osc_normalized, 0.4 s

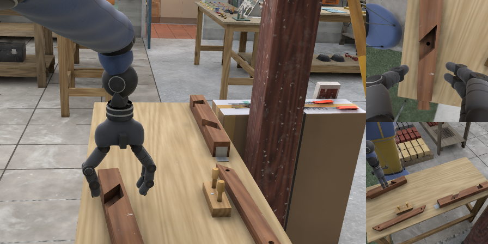R 702 -9 116, 0 0 -100, 96 27 0, 88, tips 0 -56 177, 15 54 178, -15 54 178. Base. Camera 800 -901 644, 5 93 -37, 100 -3 6

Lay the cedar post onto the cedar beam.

[-0.002, -0.002, -0.023, -0.001, 0.007, -0.004, -0.15, 0.000, 0.000, 0.000, 0.000, 0.000, 0.000, 0.000, 0.000, 0.000, 0.000, 0.000, 0.000]
